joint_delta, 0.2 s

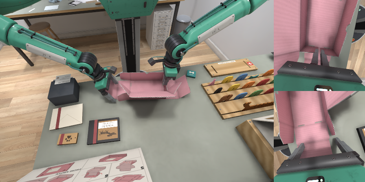R joints 86 50 -124 119 68 -36 -3, 453 -158 27, 9 40 -91, 98 -20 1, 110. L joints 94 31 -121 113 82 -59 -18, 476 109 66, 0 -5 -100, -98 20 -1, 9. Torso joints 697. Base. Camera 881 -109 579, -59 10 -80, 19 98 -2

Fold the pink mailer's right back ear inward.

R506467512448563503454500 L488497494492494508499504 B500500500
